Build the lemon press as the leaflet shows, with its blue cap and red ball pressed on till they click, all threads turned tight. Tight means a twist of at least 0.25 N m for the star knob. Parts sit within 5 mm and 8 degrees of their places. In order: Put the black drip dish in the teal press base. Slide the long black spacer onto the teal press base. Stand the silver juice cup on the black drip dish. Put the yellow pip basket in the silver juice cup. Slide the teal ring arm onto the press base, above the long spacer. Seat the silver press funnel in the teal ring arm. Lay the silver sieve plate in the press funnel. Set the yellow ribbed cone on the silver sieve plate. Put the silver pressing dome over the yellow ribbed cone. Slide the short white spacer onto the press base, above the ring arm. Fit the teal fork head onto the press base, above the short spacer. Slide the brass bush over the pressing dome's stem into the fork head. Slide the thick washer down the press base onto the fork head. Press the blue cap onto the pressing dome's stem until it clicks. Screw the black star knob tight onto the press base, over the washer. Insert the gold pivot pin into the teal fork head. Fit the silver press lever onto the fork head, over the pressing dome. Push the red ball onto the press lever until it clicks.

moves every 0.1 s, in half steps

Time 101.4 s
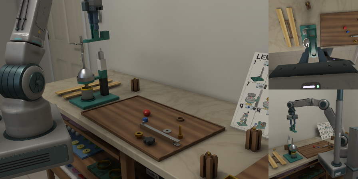C517 R449532597501600499562499422028e427475512

R457562543
R479574522
R494558508
R499532498
hold
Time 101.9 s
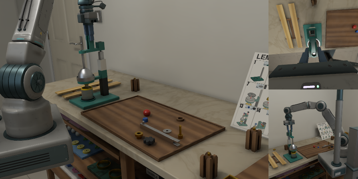C517 R443547603500600499562499422028e426478517

hold
hold
hold
R502502499
R502504499
R502508499
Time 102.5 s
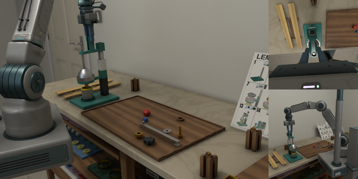C517 R443547603500600499562499422028e426478517

R500510500
R500512500
R500510500
R500510500
R499510498
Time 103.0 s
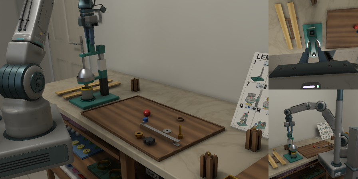C517 R443550603500600499562499422028e427478517

R499512498
R500510500
R502510499
R502510499
R500510500
